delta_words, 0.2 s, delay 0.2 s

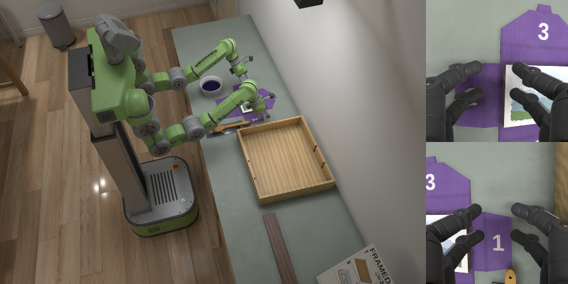R 165 1375 1194, 33 91 25, 23 18 -96, 34, tips 18 -25 147, 18 25 146, -18 24 146, -18 -25 147. L 100 1382 1415, 42 90 -13, 23 -24 -94, 34, tips 18 25 147, 18 -25 147, -18 -25 147, -18 25 146. Base. Camera 1429, -5 80 59, 100 7 0

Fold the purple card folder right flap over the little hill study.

R down 8 away 1 ccw 1 close 1t500500500i500500500m500500500r500500500 L right 0 open 1t500500500i500500500m500500500r500501500 B500500500
